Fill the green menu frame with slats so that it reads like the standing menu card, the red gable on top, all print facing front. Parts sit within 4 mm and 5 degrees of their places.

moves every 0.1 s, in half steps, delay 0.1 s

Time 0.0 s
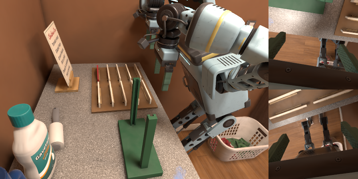C534 R529573470500600500489500599110e525543544 L531575380499600500489500599110e596534339

hold
R500494500e495504496 L500494500
R502482499e487510489 L503482501e511472508
R502468499501500502500e484506484 L503466501e517450514
R503454501499500503500e487494482 L503452501499500503500e518440515
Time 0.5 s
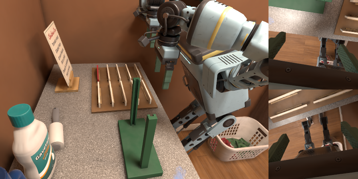C534 R529569470500600500489500599110e523544541 L531571380499600500489500599110e597529341

R503442501e495482482 L503444501e517438514
R503448501e499474487 L503448501e514440513
R503454501501500502500e504470491 L500454500501500502500e511444512
R502462499e509468495 L500460500e510448510
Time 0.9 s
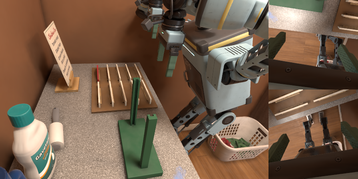C534 R530557470498600499489500599110e523539539 L532559380497600500489500599110e601516344

R502462499e511462499 L502460499e509448509
R500460500e514458501 L502460499e510446510
R500458500e519458501 L500458500e510444513
R500462500e520460503 L500462500e508446514
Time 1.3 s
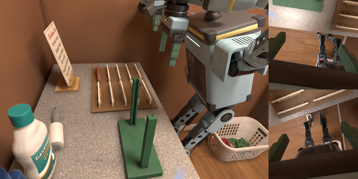C534 R530548470498600499489500599110e526530538 L532550380497600500489500599110e603504346

R498466501e522464502 L500466500e505448513
R496474500e525468504 L497476499499500498500e502450515
R493490499501500497500e521478504 L493490499501500497500e496462514
R493506499500500496500 L491506500500500496500
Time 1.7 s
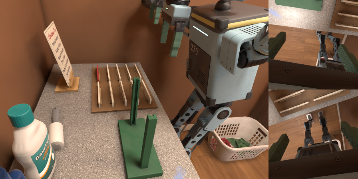C534 R530542470498600499489500599110e531523539 L532544380498600500489500599110e604493350

hold
R498500501 L499500498500500500500
hold
hold
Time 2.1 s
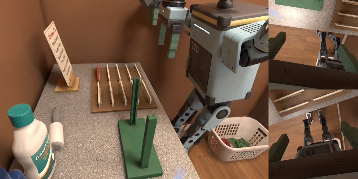C534 R529543470500600499489501599110e531524540 L531546380499600500489500599110e602493350

hold
B500503500
B501507501
B501511502
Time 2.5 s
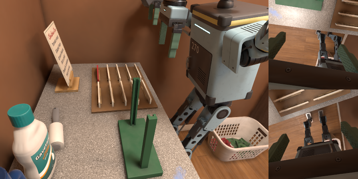C534 R529543469500600499489501599110e531524538 L531545379499600499489500599110e602494349

R502498495 B501514503
L501500497 B501518504
B501522504
B501525505
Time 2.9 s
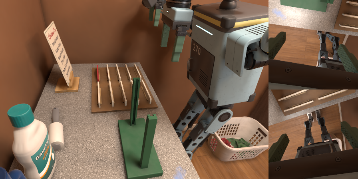C534 R529543461500600499488501599110e531524530 L532545371499600500488500599110e604493341

B502528505
B502531506
B502533506
B502535507
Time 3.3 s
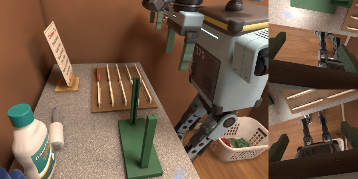C534 R530543446500600499486501599110e530524515 L535546356499600500486500599110e607493327

B503537507
B503538507
B502538507
B502538507
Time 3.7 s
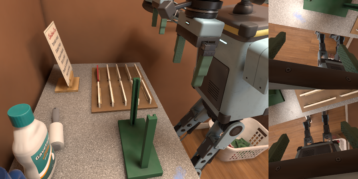C534 R531543427500600499484501599110e530524496 L538546337499600500484500599110e611493311

B502538507
B503537507
B503536507
B502534507
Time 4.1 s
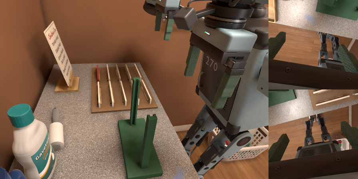C534 R533543409500600499482501598110e530524478 L541546319499600500482500598110e615493294

B502532506
B502530505
B502528505
B501525505
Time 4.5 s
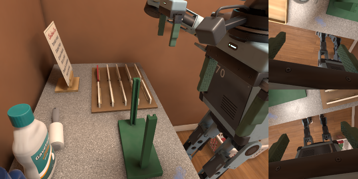C534 R535543394500600499480501598110e530524463 L545545305499600500481500598110e618493281

B501522504
B501518503
B501514503
B501510502
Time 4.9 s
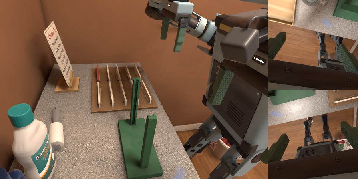C534 R536543385500600500479500598110e531524454 L547546295499600500479500598110e621493273

B501506501
hold
hold
hold
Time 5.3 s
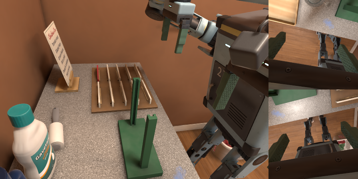C534 R536543383500600499479501598110e531524452 L547546294499600500479500598110e621493271

hold
hold
R498500501500504500460 L498502501
R496504518500520500460e508482527 L496504514502506503500e495510491
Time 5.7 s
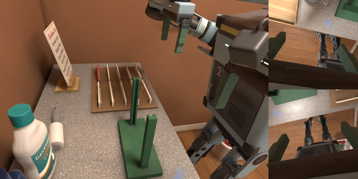C534 R536543383500600499480501598105e531524453 L547546294499600500479500598110e621493271

R496508537500540500460e521462557 L495508528506514506500e492522482
R491512558500566500460e530454582 L493510536508522509500e492522482
R487518574500586500460e529472589 L492512539509530511500
R482524583499596498469e526496591 L491512542510532513500
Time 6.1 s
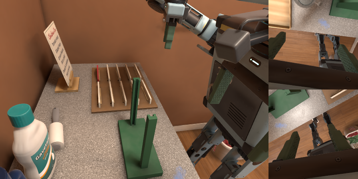C534 R533546395500600500526500597047e536517468 L545548301493600505495495600110e620498268

R482530586499596498500e525510589 L490512543510532513500
R481536584500596500500e527514586 L489514541508530514500
R480540582500596500500e529518580 L489514541509530516500
R480542578500596500500e530522575 L490510543507532517500
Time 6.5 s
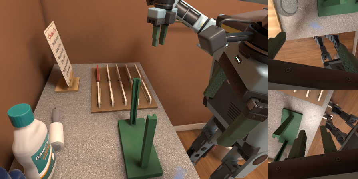C534 R529553411500600499578500562030e539518483 L543551309486598512516490598110e619500266

R479550576502596499500e529528568 L490512540507532517500
R477556573500596500500e533524562 L490510540507530517500
R477560570500596500500 L490514540505528518500
R476558568500596500500 L490512540504530519500
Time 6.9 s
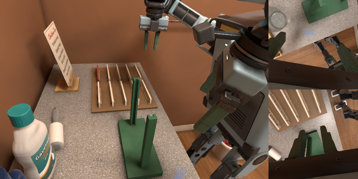C534 R523566429500600499599500486030e548525502 L540553319476595522543490590110e617503264

R475560567502596499500 L491510542505530520500
R475562567502596499500 L490512540505528520500
R475562567501596502500e531530540 L490512540504528519500
R475560567501596502500e532528537 L490510535502522515500
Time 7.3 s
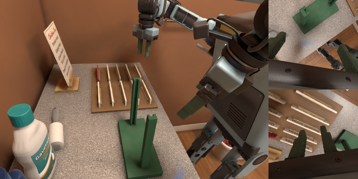C534 R517579443500600499565500424030e554533511 L538556328468590530563496578110e615506263

R475560567500596500500e529530532 L494508531501516513500
R475562567500596500500e527532528 L496504518
R475562567503596501500e525528525 L498502505501502502500
R475562567503596501500e523526521
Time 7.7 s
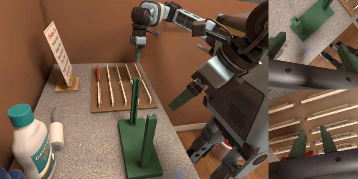C534 R512591456500600499507499400030e559538517 L537557332465588532568500573110e614505263

R475562567500596500500e526526522
R475560567500596500500e520524516
R477560566501596502500e516520512
R478558563501596502500
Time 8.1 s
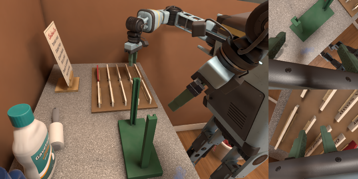C534 R505606472500600500432500427030e564545522 L537557332465588532568500573110e614505263

R479552557501594502500
R483538544500576500500
R488528532502554499500
R494514517502528499500
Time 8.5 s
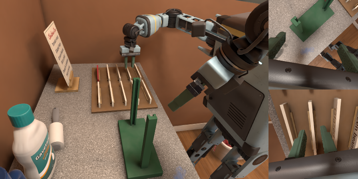C534 R501615482500600500403500476030e566548523 L537557332465588532568500573110e614506263

R497504504501510502500
hold
hold
R503514501
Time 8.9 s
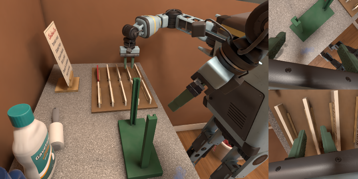C534 R501616483500600500402500480030e566548523 L537557332465588532568500573110e614506263

R505528502
R506542503
R504546503
R503540501
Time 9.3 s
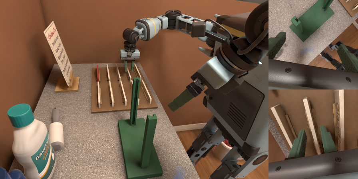C534 R502624483500600500402500480030e566550523 L537557332465588532568500573110e614506263

R500530500
R500518500
R500506500
hold
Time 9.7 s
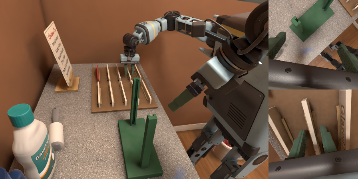C534 R502628483500600500402500480030e565551523 L537557332465588532568500573110e614506263

R500498500499500498470
hold
R500500500500500500500
hold
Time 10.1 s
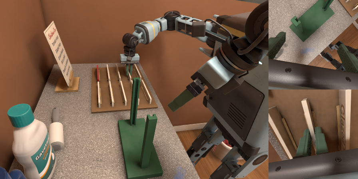C534 R502628483500600500402500480007e565551523 L537557332465588532568500573110e614506263

R500498500
R500482500
R499458498e506484503
R499432487
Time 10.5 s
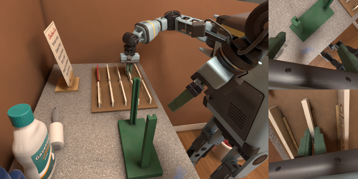C534 R502623483500600500402500480007e566550523 L537557332465588532568500573110e614506263

R499414470
R499416445
R497426426502500499500
R497434417
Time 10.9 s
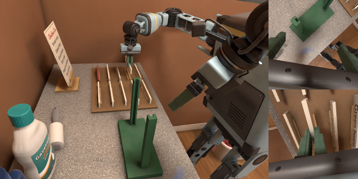C534 R502608475500600500402500480007e565546522 L537557332465588532568500573110e614506263

R498436414503500501500e456462463
R498436414
R498436414
R498438414
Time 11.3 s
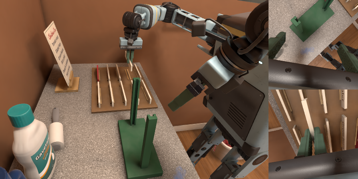C534 R503592454500600502402500480007e553537512 L537557332465588532568500573110e614505263

R497436412500500500500
R498436414503500501500e459456438
R498438414e464452435
R498436414
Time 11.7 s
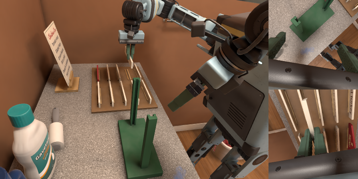C534 R503578435499600503402500480007e544527498 L537557332465588532568500573110e614506263

R498436414500500500500
R498440414
R498444411501500502500
R503450407
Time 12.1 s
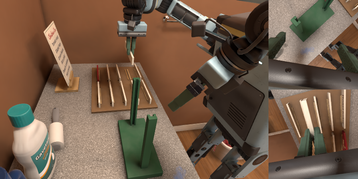C534 R503565416499600504402500480007e539519482 L537557332465588532568500573110e614505263

R506460400
R511474397
R513484396
R515492395500500500500e494482403
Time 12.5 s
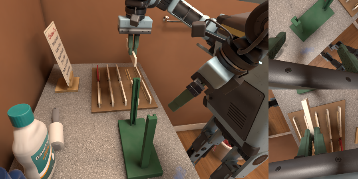C534 R506559396499600504402500480007e536515468 L537557332465588532568500573110e614505263

R516498394
R518500393
R518502393
R518502393
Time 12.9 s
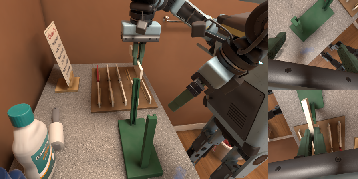C534 R511558370500600504402501480007e537513441 L537557332465588532568500573110e614505263

R517502396
R518506401
R515512412
R510524444
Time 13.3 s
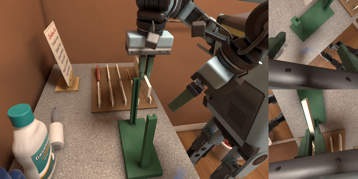C534 R515560349500600504402501480007e542516419 L537557332465588532568500573110e614505263

R503530477
R498520497
hold
R501500502501500502500
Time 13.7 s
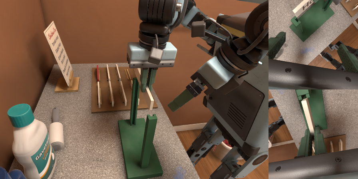C534 R516564346500600504402500480007e542519416 L537557332465588532568500573110e614505263

hold
hold
hold
Re506490499
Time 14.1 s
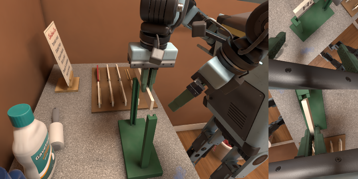C534 R516564346499600504402500480007e542518416 L537557332465588532568500573110e614505263

Re511480496
Re516474496
Re513480495
hold
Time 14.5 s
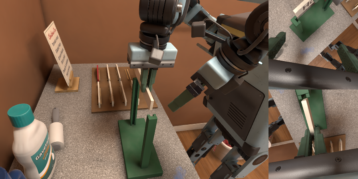C534 R516564346499600505402500480007e545514416 L537557332465588532568500573110e614505263

hold
hold
R503512498501500497500
R505522497500500496500
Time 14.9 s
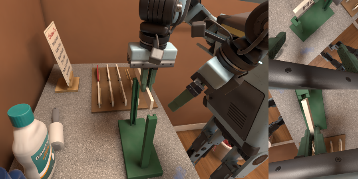C534 R516565346499600505402500480007e545514415 L537557332465588532568500573110e614505263

R505522497
R502514499
R501512497
R502516495
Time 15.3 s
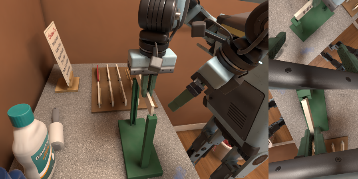C534 R517569346501600504402502480007e544516415 L537557332465588532568500573110e614505263

R502518495
R501518497497500499500
hold
R500504500
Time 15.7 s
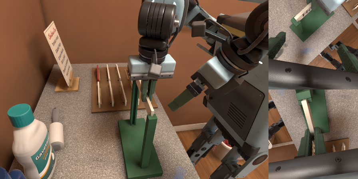C534 R517572345501600503402502480007e543517416 L537557332465588532568500573110e614505263

hold
hold
R501520502497500499500
R501544502493500499500
R499576503
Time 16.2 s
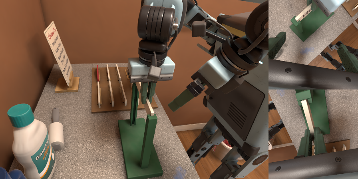C534 R517577345501600501402502480007e541518418 L537557332465588532568500573110e614505263

R500598500
R502612499
R503612498
R503612501
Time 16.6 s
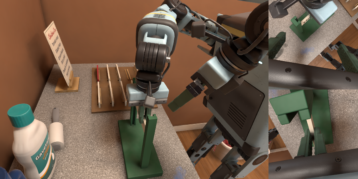C534 R517599345501600500402501480007e537528418 L537557332465588532568500573110e614505263

R503606501
R504566500
R504522500
hold
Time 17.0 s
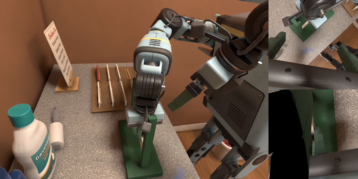C534 R517614345501600500402501480007e536536417 L536557332465588532568500573110e614505263

hold
R503498501501500497500e503492496
Re509480488
Re515472482
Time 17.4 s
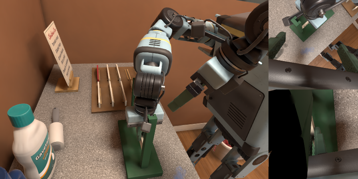C534 R517614345502600500402501480007e537534416 L536557332466588532568500573110e614506263

Re519468480
Re520470479
Re520472479
hold
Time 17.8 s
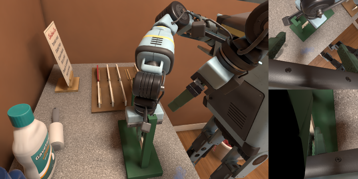C534 R517614345501600500402501480007e540529413 L537557332465588532568500573110e614505263

hold
hold
R504534500e492526498
R504566500e484554500
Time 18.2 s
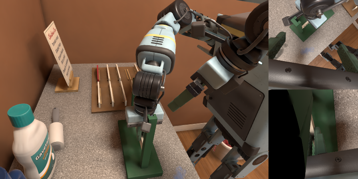C534 R517615345501600500402501480007e541527411 L537557332465588532568500573110e614505263

R504560500e483552503
R504532500e490532503
R504514500e495518503
hold
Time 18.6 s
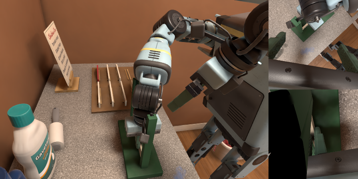C534 R517625345501600500402501480007e538536411 L537557332465588532568500573110e614506263

hold
hold
R504506500501500497523
hold
